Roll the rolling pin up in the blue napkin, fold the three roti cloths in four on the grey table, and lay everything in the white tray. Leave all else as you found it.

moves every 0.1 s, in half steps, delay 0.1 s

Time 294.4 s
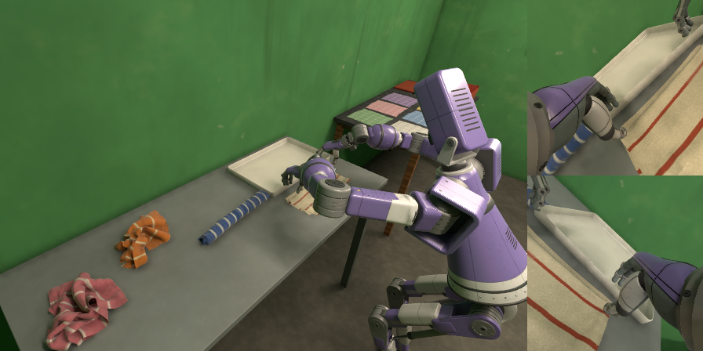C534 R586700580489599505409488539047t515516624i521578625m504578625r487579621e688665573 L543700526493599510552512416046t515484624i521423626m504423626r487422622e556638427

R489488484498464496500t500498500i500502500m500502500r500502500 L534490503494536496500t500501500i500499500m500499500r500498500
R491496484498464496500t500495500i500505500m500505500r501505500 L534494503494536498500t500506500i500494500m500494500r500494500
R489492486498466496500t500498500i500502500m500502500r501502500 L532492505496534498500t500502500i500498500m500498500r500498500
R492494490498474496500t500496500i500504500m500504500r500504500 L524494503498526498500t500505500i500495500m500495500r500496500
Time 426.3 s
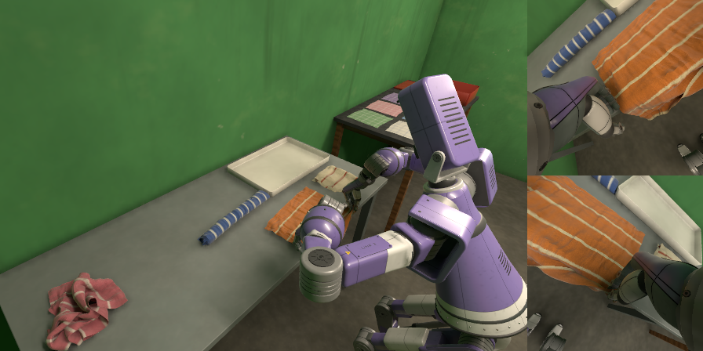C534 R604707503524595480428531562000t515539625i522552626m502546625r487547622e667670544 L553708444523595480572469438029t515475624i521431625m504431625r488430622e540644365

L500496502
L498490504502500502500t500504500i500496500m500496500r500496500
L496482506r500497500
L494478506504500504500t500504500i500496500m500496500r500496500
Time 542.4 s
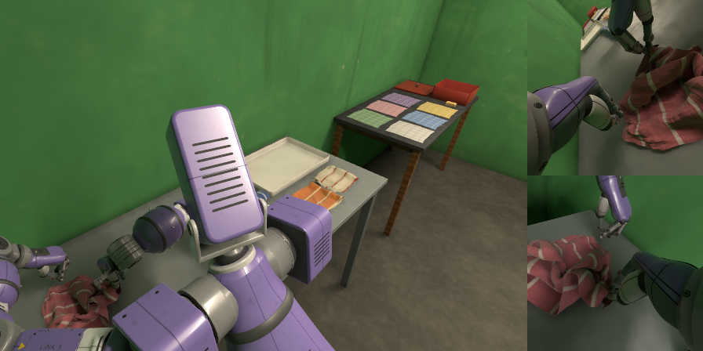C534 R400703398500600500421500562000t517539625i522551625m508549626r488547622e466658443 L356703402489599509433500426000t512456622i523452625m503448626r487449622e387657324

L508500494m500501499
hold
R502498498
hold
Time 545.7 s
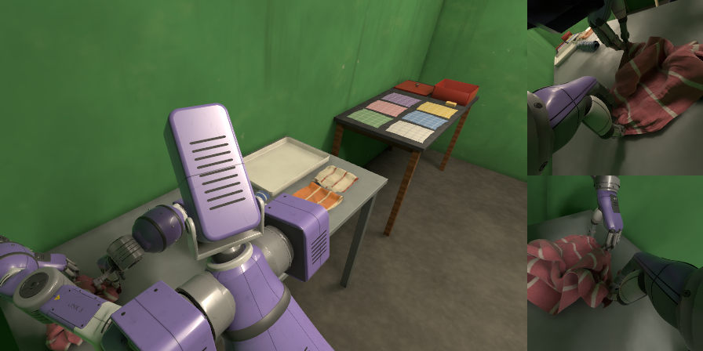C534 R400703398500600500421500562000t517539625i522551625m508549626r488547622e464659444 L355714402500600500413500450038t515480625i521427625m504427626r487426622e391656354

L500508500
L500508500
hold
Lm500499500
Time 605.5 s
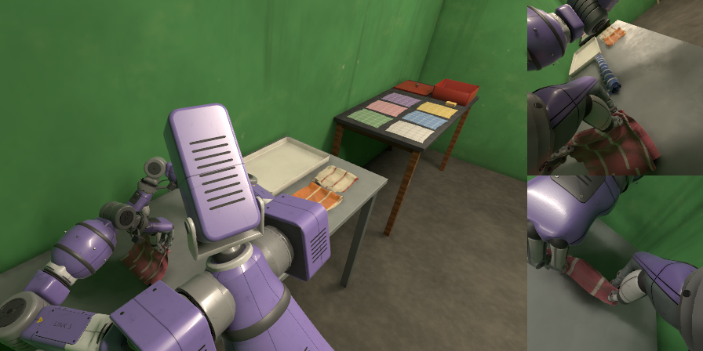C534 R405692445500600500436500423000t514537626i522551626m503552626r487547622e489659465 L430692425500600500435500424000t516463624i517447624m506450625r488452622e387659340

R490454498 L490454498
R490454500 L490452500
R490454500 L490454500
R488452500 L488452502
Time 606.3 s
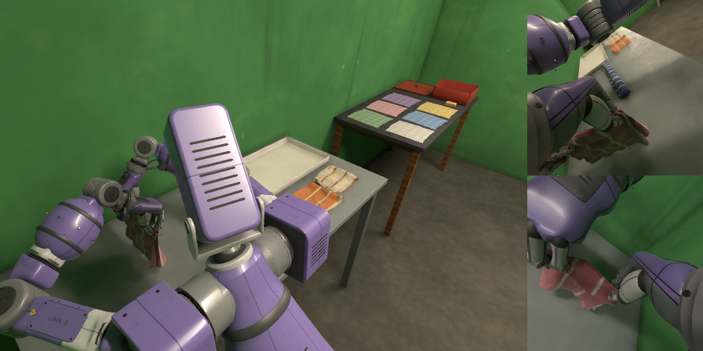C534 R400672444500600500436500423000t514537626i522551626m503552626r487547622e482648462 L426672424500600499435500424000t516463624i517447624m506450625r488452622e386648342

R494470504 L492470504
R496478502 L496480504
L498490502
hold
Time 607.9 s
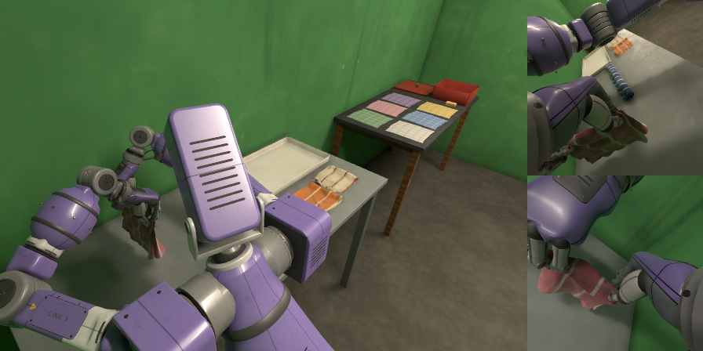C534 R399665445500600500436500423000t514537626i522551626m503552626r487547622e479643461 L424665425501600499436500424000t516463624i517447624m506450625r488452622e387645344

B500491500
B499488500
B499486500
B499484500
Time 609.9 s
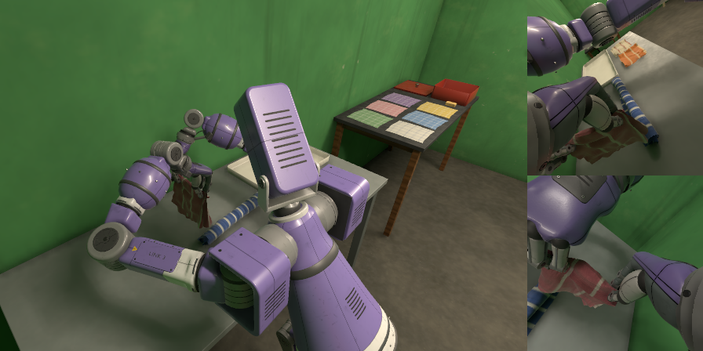C534 R433665483500600500436500423000t514537626i522551626m503552626r487547622e513643499 L458665463500600500436500423000t516463624i517447624m506450625r488452622e421645382

B499457500
B499457501
B499457501
B499457501
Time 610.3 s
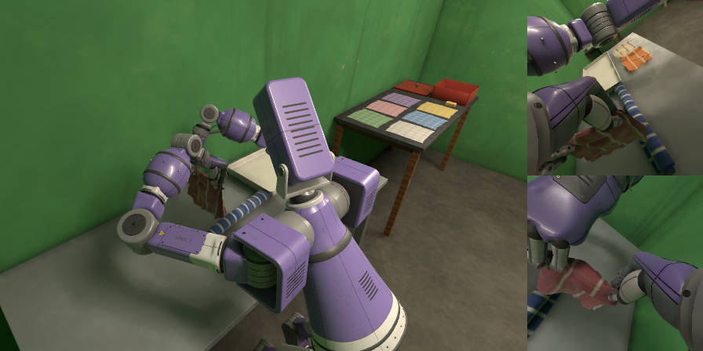C534 R444665497500600500436500423000t514537626i522551626m503552626r487547622e525643512 L470665476500600499436500423000t516463624i517447624m506450625r488452622e433645395

B499457500
B499457501
B499459501
B499459501
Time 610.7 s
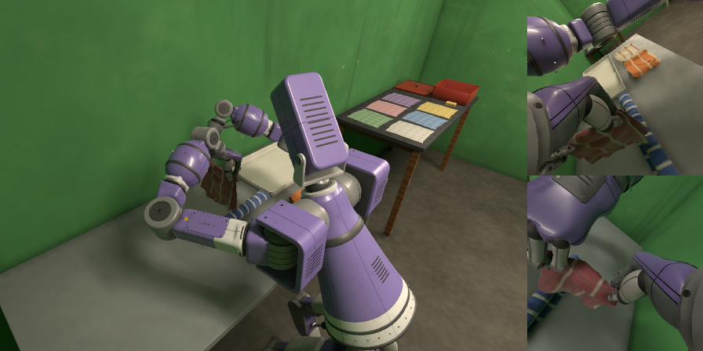C534 R456665510500600500436500423000t514537626i522551626m503552626r487547622e536643525 L481665490500600499436500423000t516463624i517447624m506450625r488452622e444645408

B499459500
B499459500
B499460500
B499463501
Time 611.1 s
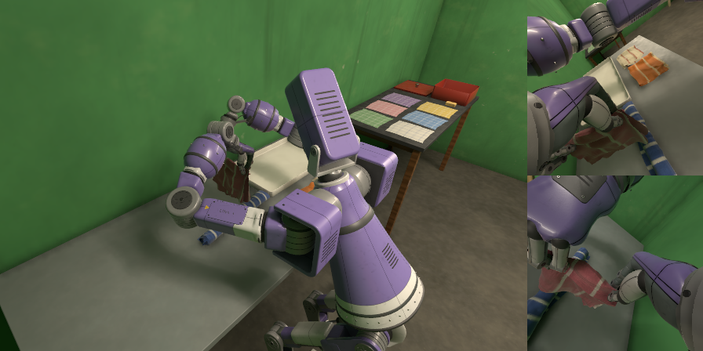C534 R466665522500600500437500423000t514537626i522551626m503552626r487547622e547643538 L492665502501600499436500423000t516463624i517447624m506450625r488452622e455645420

B499464501
B499465501
B499466500
B499469500
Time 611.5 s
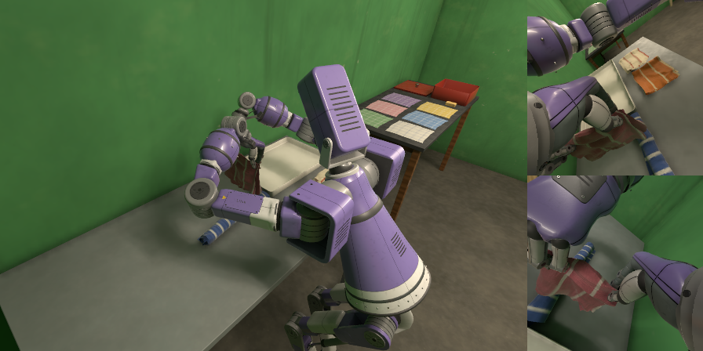C534 R476665533500600500437500423000t514537626i522551626m503552626r487547622e557643549 L502665513501600500436500423000t516463624i517447624m506450625r488452622e465645431

B499470500
B500473501
B500474501
B499476500
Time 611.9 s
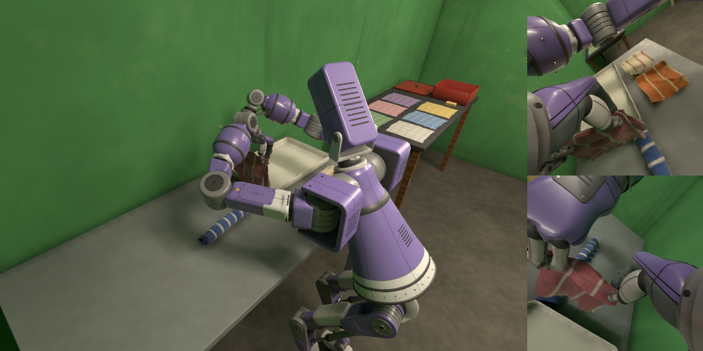C534 R484665542500600500437500423000t514537626i522551626m503552626r487547622e565643559 L510665522500600499437500423000t516463624i517447624m506450625r488452622e473645440

B499479500
B499481500
B500483500
B500485500
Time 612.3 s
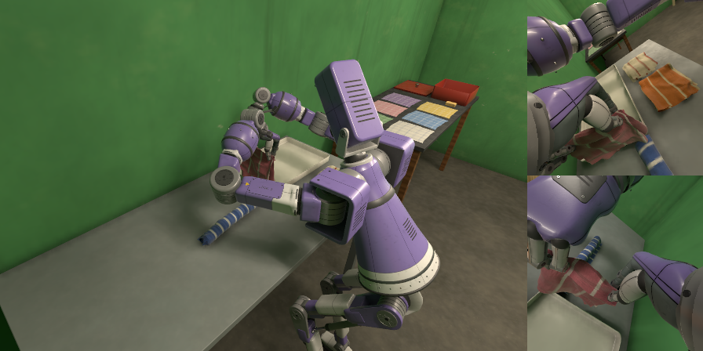C534 R490665549500600500437500422000t514537626i522551626m503552626r487547622e571643565 L516665529500600499437500423000t516463624i517447624m506450625r488452622e479645447

B500488500
B500490501
B500493500
B500496500
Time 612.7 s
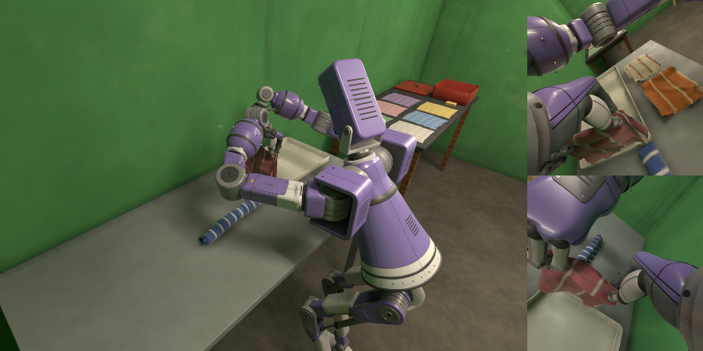C534 R493665553500600500437500422000t514537626i522551626m503552626r487547622e574643569 L519665533500600499437500423000t516463624i517447624m506450625r488452622e483645451

hold
hold
hold
hold
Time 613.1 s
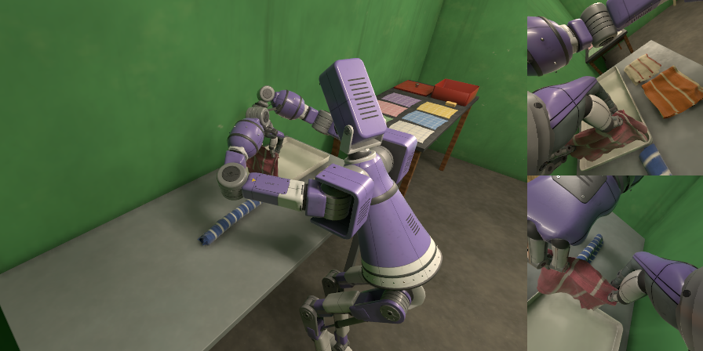C534 R494665554500600500437500422000t514537626i522551626m503552626r487547622e575643570 L520665534500600499437500423000t516463624i517447624m506450625r488452622e484645452

hold
hold
hold
hold
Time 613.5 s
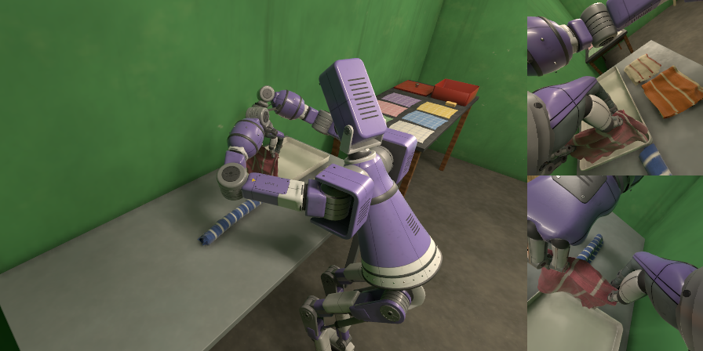C534 R494665554500600500437500422000t514537626i522551626m503552626r487547622e575643570 L520665534500600499437500423000t516463624i517447624m506450625r488452622e483645452

hold
hold
hold
hold
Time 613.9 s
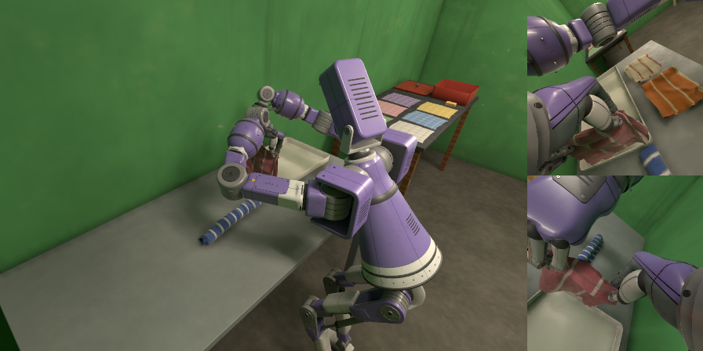C534 R494665554500600500437500422000t514537626i522551626m503552626r487547622e575643570 L520665534500600499437500423000t516463624i517447624m506450625r488452622e484645452

hold
hold
hold
hold
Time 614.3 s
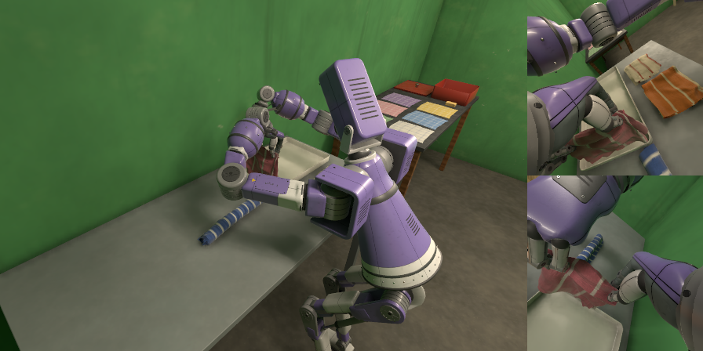C534 R494665554500600500437500422000t514537626i522551626m503552626r487547622e575643570 L520665534500600499437500423000t516463624i517447624m506450625r488452622e484645452

hold
hold
hold
hold
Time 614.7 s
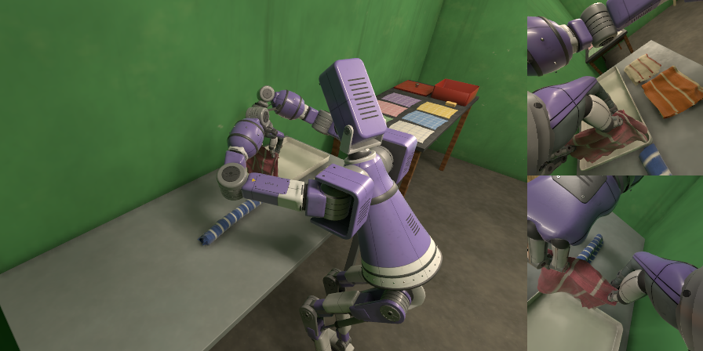C534 R494665554500600500437500422000t514537626i522551626m503552626r487547622e575643570 L520665534500600499437500423000t516463624i517447624m506450625r488452622e484645452

hold
hold
hold
hold
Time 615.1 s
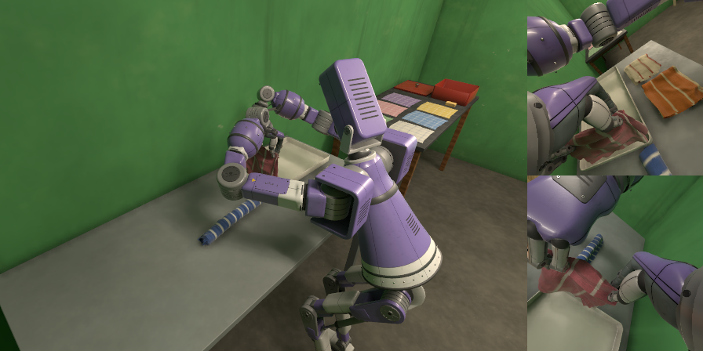C534 R494665554500600500437500422000t514537626i522551626m503552626r487547622e575643570 L520665534500600499437500423000t516463624i517447624m506450625r488452622e484645452

hold
hold
hold
hold
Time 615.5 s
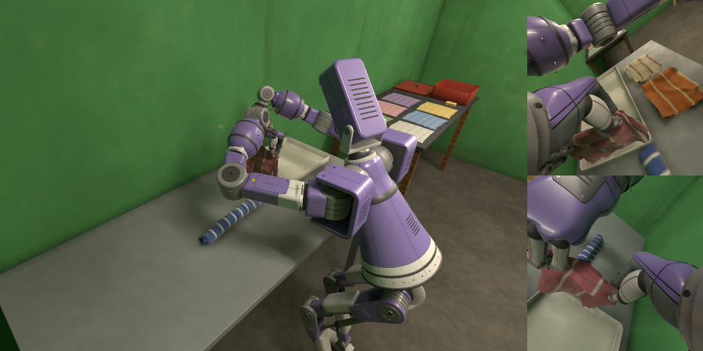C534 R494665554500600500437500422000t514537626i522551626m503552626r487547622e575643570 L520665534500600499437500423000t516463624i517447624m506450625r488452622e484645452

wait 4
R500506504 L500506504
R498512508 L498512508
R495522514 L495522514
R493530518498502502500 L493530518500502502500
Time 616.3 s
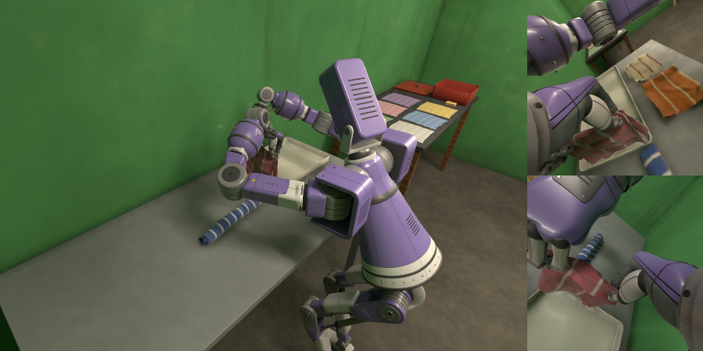C534 R494667555500600500437500422000t514537626i522551626m503552626r487547622e575644570 L520667535500600499437500423000t516463624i517447624m506450625r488452622e484645452

R493538520 L493536520
R495540520 L495538520
R497538516500502502500 L497538516498500502500
R500536512 L500536510
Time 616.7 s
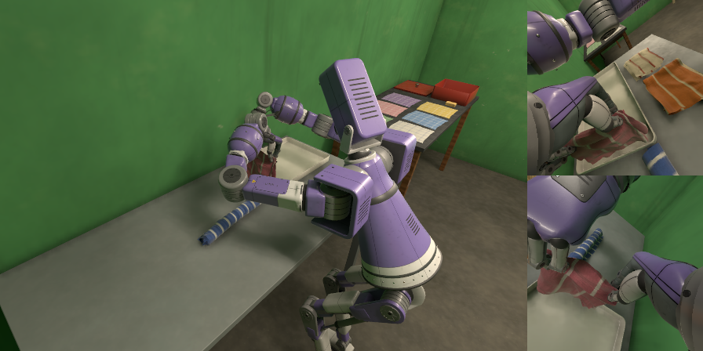C534 R492674559499600499436499423000t514537626i522551626m503552626r487547622e575647570 L518674539500600499436499423000t516463624i517447624m506450625r488452622e484649455

R502536508498500502500 L504536506
R504534504 L506536504498500502500
R504534504498500502500 L504534504
R504530506498500504500 L504530506498500502500
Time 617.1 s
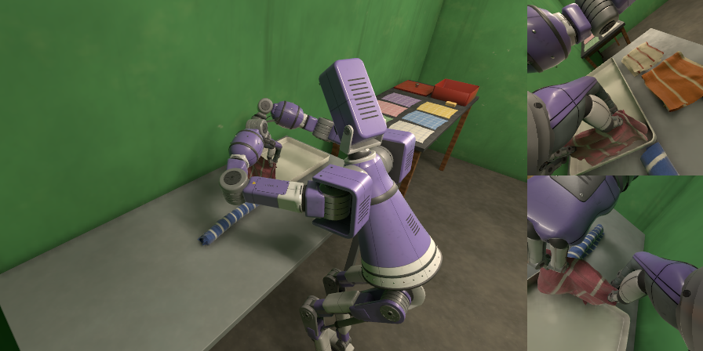C534 R493682560498600498436497423000t514537626i522551626m503552626r487547622e576652571 L519682540498600497436497423000t516463624i517447624m506450625r488452622e485652456

R506528508496500504500 L506528506498500504500
R510524510496500504500 L510524510496500504500
R517522517494500504500 L517520517494500506500e509494526
R523518525494500506500 L523516525494500506500e513490537
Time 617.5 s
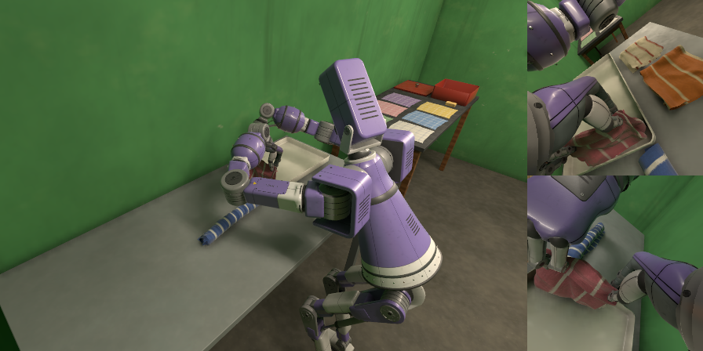C534 R494687562495600495436493423000t514537626i522551626m503552626r487547622e579656572 L520687542496600495436494423000t516463624i517447624m506450625r488452622e486655458

R527516529492500506500 L527516529494500506500
R527516529492500506500 L529518529494500506500
R527516529494500506500e530510513 L527516529494500506500
R525516529496500504500 L525516527494500506500
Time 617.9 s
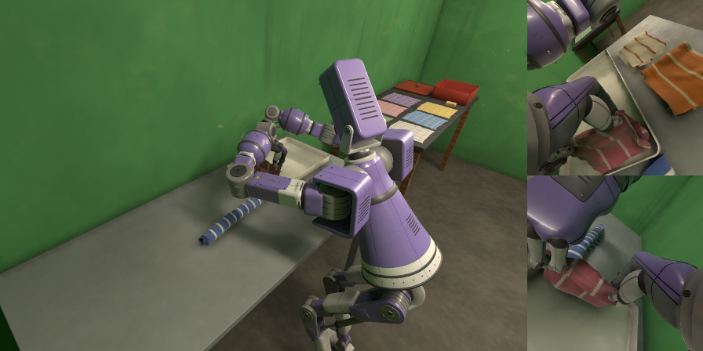C534 R499690567492599490436487424000t514537626i522551626m503552626r487547622e584660574 L525691548492599490436487424000t516463624i517447624m506450625r488452622e489653466

R525516527496500504500 L525516527496500504500
R525518527496500504500 L525518527496500504500
R523520525496500502500 L523520525i502516493
R523522525 L523522525498500502500
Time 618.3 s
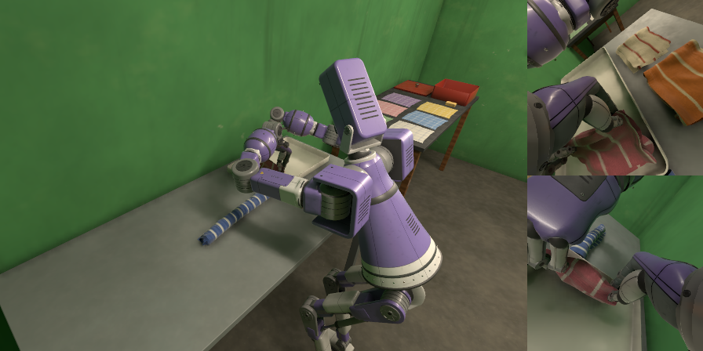C534 R504694573489599487437483424000t514537626i522551626m503552626r487547622e590662576 L530694553489598486437483425000t516463624i517447624m506450625r488452622e493653473

R521524523498500502500 L521524523
R521526523 L521524523500500502500
R519526523 L519526521
R517526521 L519526521
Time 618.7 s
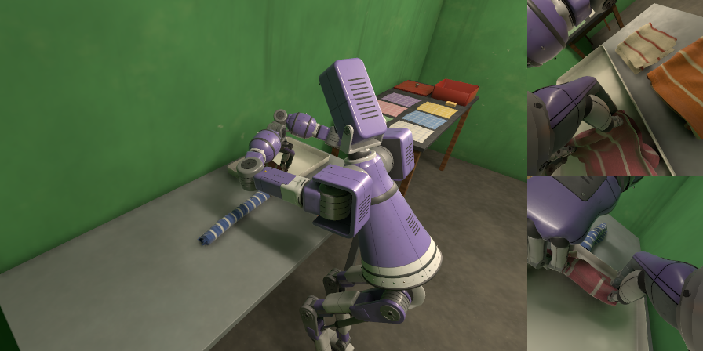C534 R508698577488598486437481425000t514537626i522551626m503552626r487547622e593665577 L534698557488598486437482425000t516463624i517447624m506450625r488452622e497655479

R517526519500500498500 L517526519
R515524517502500498500 L515524517502500498500
R515526517506500496500 L515526517504500496500
R513526515506500494500 L513524515506500494500
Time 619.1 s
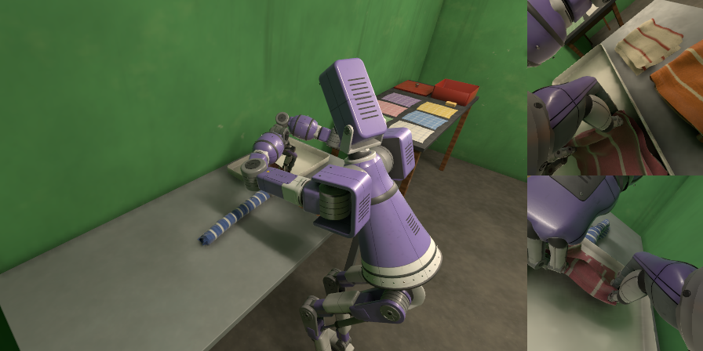C534 R512704581488598486437482425000t514537626i522551626m503552626r487547622e595667577 L538704561488598486437482425000t516463624i517447624m506450625r488452622e501658483

R513524515508500492500 L513524515508500492500e502516498
R512522512508500492500 L514522513510500492500
R512518512510500492500 L510520510510500492500
R510516508510500492500 L508516508510500492500
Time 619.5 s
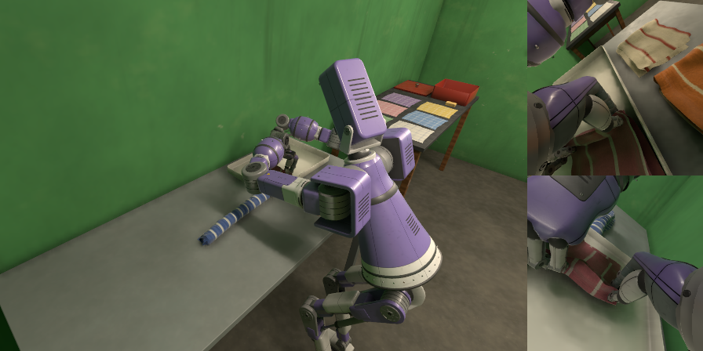C534 R515709585493599492436490424000t514537626i522551626m503552626r487547622e596667578 L541709565493599492436490424000t516463624i517447624m506450625r488452622e502661483

R506512506508500492500 L506512506508500492500
R502508504 L504506504
R500504502502500498500 L502504502502500498500
hold
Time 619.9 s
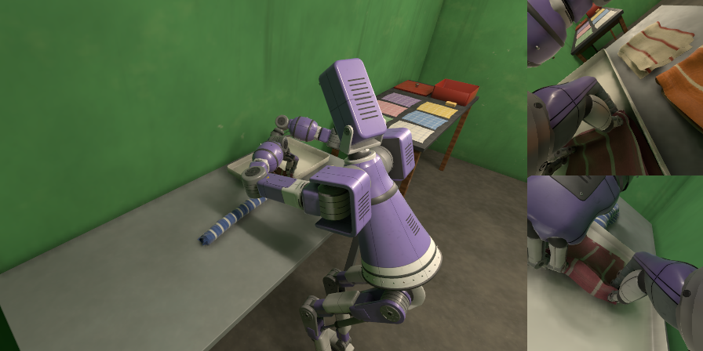C534 R516711586497600497436496423000t514537626i522551626m503552626r487547622e596667578 L542711566498600497436496424000t516463624i517447625m506450625r488452622e501665481

hold
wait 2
R502502502502502498500e504492502 L500502500502502498500
R502506502504504496500 L500506500504502496500
R502506502504504496500 L498506498504502496500
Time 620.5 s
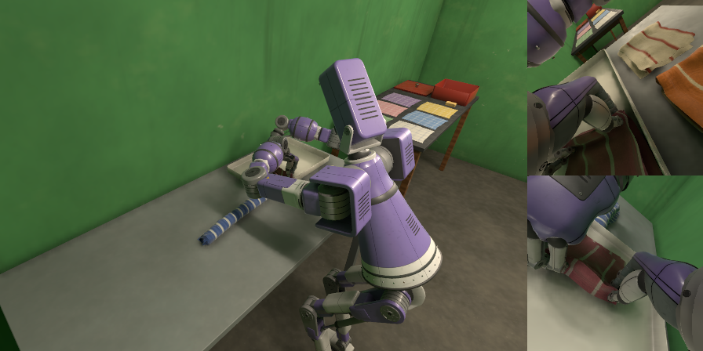C534 R516712586498600498435497424000t514537626i522551626m503552626r487547622e596667578 L542712566498600498435497424000t516463624i517447625m506450625r488452622e502665481

L500506498
R500502502502502498500 L500502500500502498500
hold
R500502500
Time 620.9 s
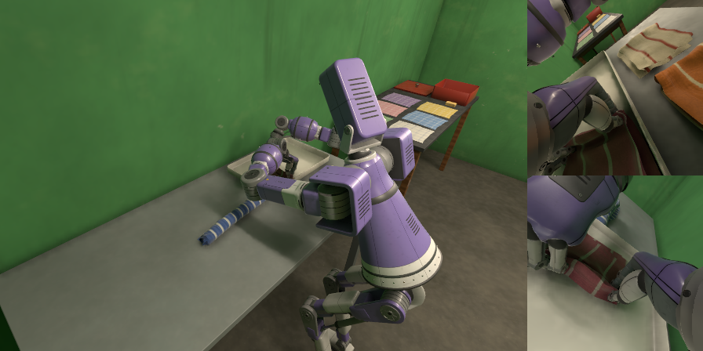C534 R516712587500600500434500425000t514537626i522551626m503552626r487547622e596666578 L542712566500600500434500425000t516463624i517447625m506450625r488452622e501667480

hold
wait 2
L500502500
L500504500
hold
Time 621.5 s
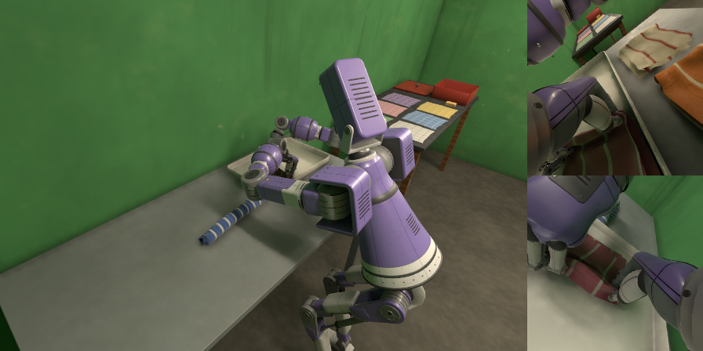C534 R516712587500600500434500425000t514537626i522551626m503552626r487547622e596666578 L542713566500600500434500425000t516463624i517447625m506450625r488453622e501667480

L500504500
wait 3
R500502502496500504500 L500502500498500504500
R502502502494500506500t505537482 L502502502494500506500
R504502506t503529487i498486493m501493495r500504500 Lt502476490i503512495m499506496r500497500
